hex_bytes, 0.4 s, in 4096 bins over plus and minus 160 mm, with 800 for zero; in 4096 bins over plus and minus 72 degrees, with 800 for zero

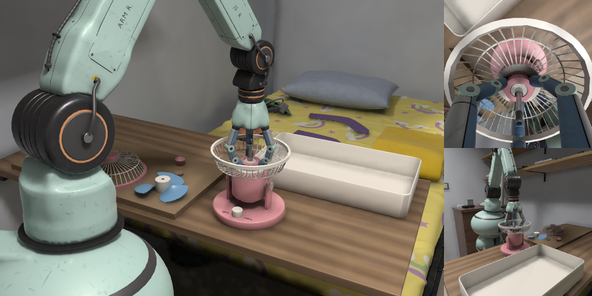R 68 482 1018, 0 100 1, -4 1 -100, 43, tips 0 -28 146, 28 14 146, -23 17 145. Base. Camera 628, 0 41 91, 100 0 0

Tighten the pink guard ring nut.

7FE7F9800800800800CD88008008007F381A8017FC7EE7F6800800800
